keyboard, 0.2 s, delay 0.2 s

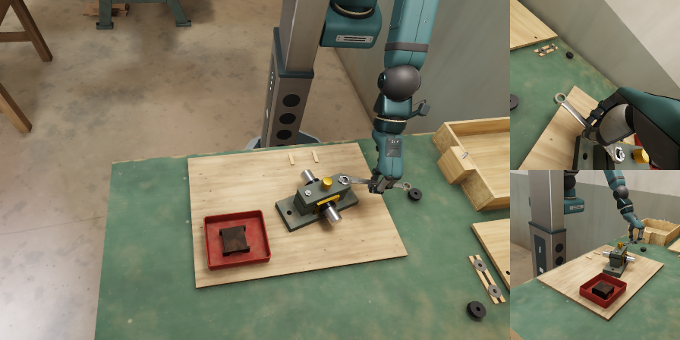R 328 618 408, -2 100 3, -1 3 -100, 8, tips 17 33 125, 22 56 125, 4 55 124. Base. Camera 725, 5 82 57, 100 -7 0

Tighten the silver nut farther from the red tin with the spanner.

> a2 r2 s5 e3 l2 x8
